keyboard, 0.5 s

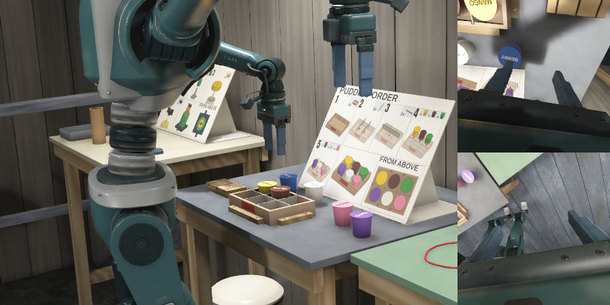R 201 192 1303, 0 100 0, 21 0 -98, 110. L 97 451 1982, 0 100 0, -37 0 93, 68. Base. Camera 1367, -1 22 97, 100 6 0

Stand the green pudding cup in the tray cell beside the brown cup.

L> d42 r2 w90 q21
